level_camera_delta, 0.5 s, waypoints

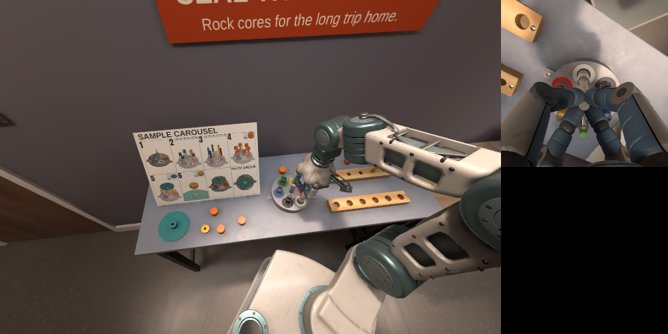R 197 573 311, 0 100 0, -99 0 14, 8, tips 0 -13 158, 13 0 158, 0 14 158, -14 0 157. Base. Head 31 55. Camera 714, 0 82 57, 100 0 0

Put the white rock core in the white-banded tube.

R501547500500500500492t500511494i484500491m500482490r515500492 B500500500
